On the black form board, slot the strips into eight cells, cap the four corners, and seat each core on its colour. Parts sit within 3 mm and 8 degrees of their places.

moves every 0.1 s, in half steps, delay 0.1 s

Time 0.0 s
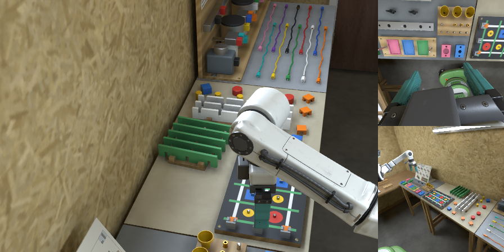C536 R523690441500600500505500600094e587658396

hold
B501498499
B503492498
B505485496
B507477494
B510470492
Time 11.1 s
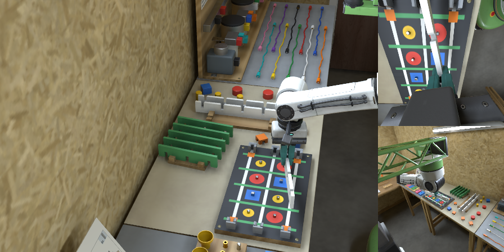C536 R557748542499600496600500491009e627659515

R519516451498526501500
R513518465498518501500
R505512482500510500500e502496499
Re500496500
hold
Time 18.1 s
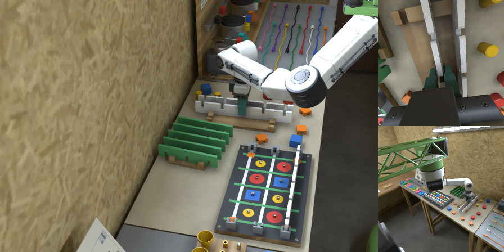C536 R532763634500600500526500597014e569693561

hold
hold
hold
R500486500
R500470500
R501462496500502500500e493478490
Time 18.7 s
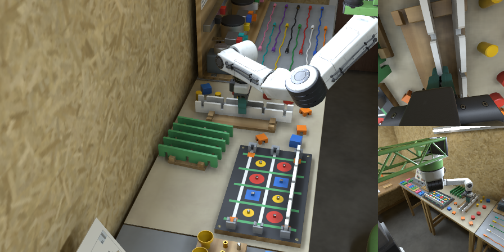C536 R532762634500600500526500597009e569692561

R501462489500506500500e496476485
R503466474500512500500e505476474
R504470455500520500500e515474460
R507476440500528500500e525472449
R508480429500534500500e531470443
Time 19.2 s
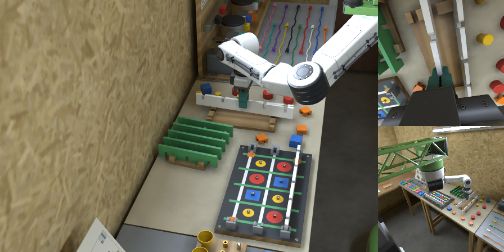C536 R532753628500600500535500594009e569686555

R511482422499536498500
R507484417498538501500
R509488416498538501500
R509490418498538499500
R509490416498538499500
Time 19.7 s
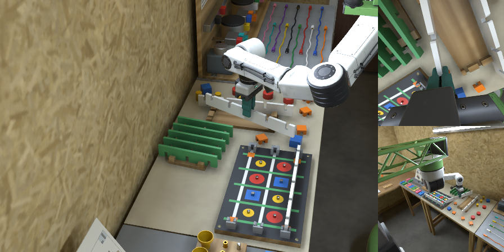C536 R534749608499600499564501577009e580679540

R509492416500538500500e549466454
R509494416500538500500e550464456
R509494416498538499500
R509496416498538499500
R509496416498538501500
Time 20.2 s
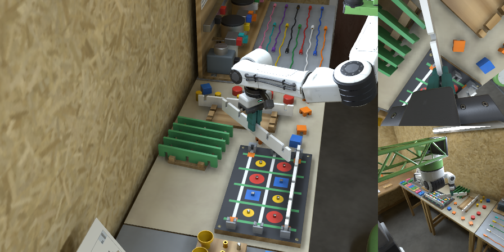C536 R537747585500600498587501550009e593670528

R509498418498538501500
R509498416498540499500
R509500416499540498500
R511500416499538498500e541478482
R509504416498538501500e537480485
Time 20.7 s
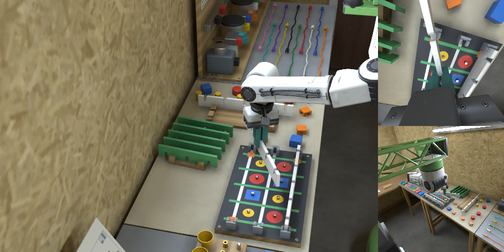C536 R539747563500600497599501515009e606665521

R508506419498538501500e534486488
R509508424498536501500e533494490
R510512433498532499500e527496492
R505516446499524498500e520504496
R503516462500518500500e510508499
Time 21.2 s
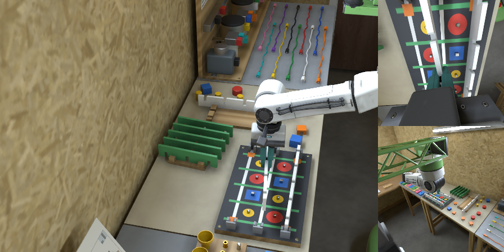C536 R542749542499600496598500482009e615662518

R503510480e504500499
hold
R500498500
hold
R500500500500502500500
R501506502
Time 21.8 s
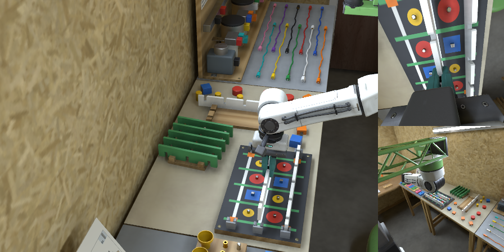C536 R542751536499600496597500474009e616662517

R501514502
R501518502498500501500
R501518504
R501516504
R501516502504500499500
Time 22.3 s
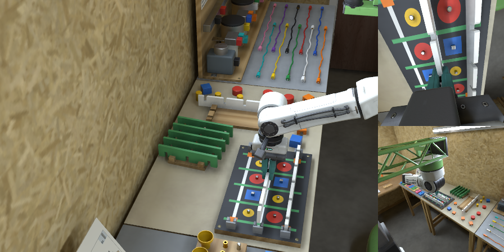C536 R542755537499600496596500474009e616664518

R501518502506500498500
R500520500506500498500
R500518500
R500514500504500499500
hold
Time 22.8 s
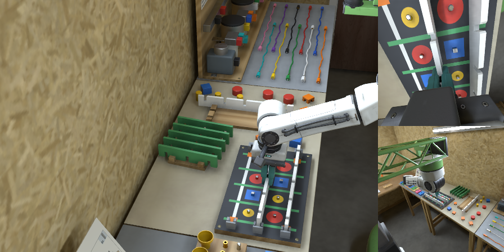C536 R542760537500600499596500474009e616668519

hold
hold
R500500500500500500513
hold
R500498500
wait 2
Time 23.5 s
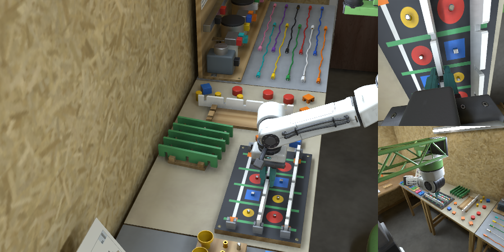C536 R542761537500600500596500474020e615669519

hold
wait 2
R502484499
R502466499
R501456502
R498458507500498500500
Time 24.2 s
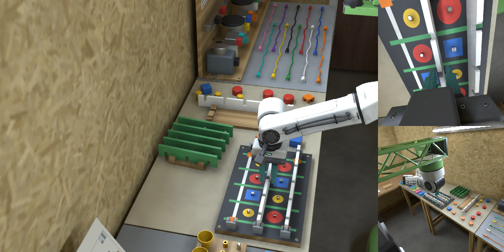C536 R542756537500600500596500474022e616667518

R497462526500490500500
R498470549500480500504e485482500
R495478568500472500500e476486503
R494484581500466500500
R493490590500462500500
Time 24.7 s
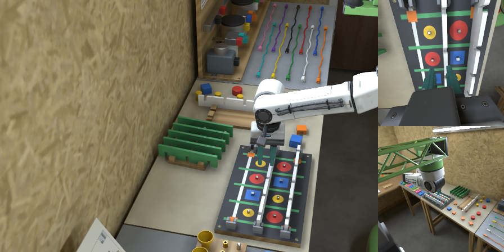C536 R541748548500600500599500490026e614662518

R493494592500462500500
R493498592502462499500
R493498592502460499500
R493500592500460500500e445516526
R493502592500462500500
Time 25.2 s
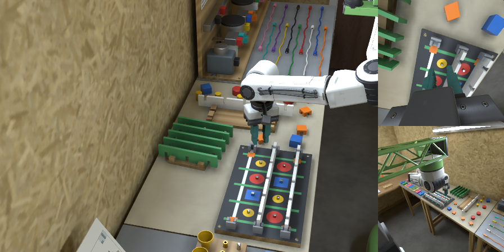C536 R539747573500600500597500525026e603666522

R493506592500462500500
R493506592500460500500
R493504592500460500500
R493504592500460500500e444528545
R495506591500460500500e444526550
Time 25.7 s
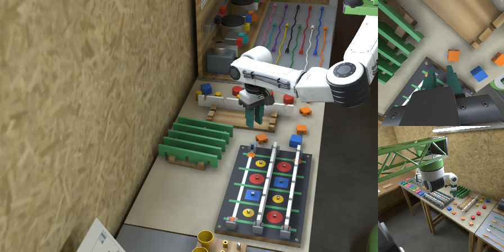C536 R537748597500600500582500558026e588673532

R493506592500462500500e445528554
R493508592502462499500e448532559
R493506592500460500500
R493506590500460500500
R495506591500462500500
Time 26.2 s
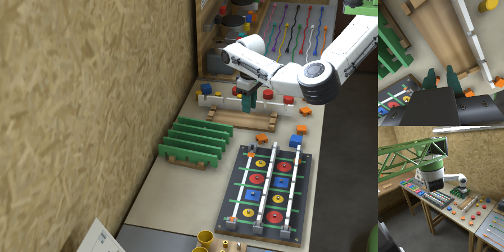C536 R536750622500600499556500583026e573681547

R494506585501464502500
R494506579501466502500e466518562
R496504564500472500500
R496502545500480500500
R500502523
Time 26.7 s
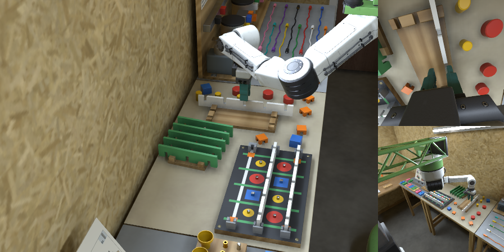C536 R534752642500600499529501596026e563687564

R500500508
hold
hold
R502516499
R502532501
R502542501
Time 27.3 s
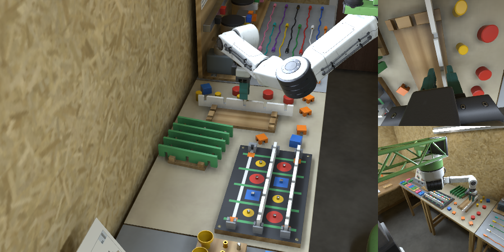C536 R534753644500600500526500596026e563689567

R501542502500500500474
R500532500
R500518500
hold
hold
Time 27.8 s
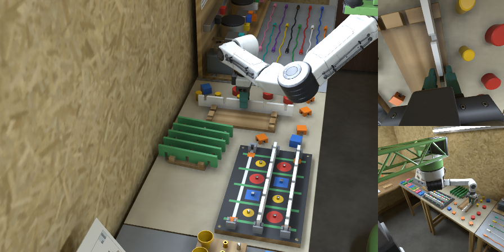C536 R534762644500600500526500596018e565693568

hold
hold
hold
R500484500
R500468500
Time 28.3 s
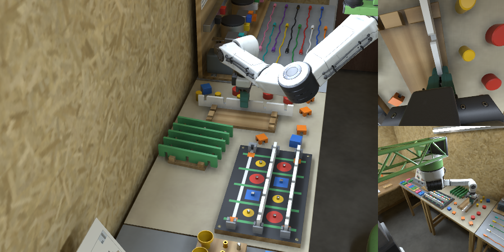C536 R534762644500600500526500596009e565693568

R501460496500502500500e492476488
R500462487500506500500
R497466470500514500500
R494470452500522500500
R494474435500528500500
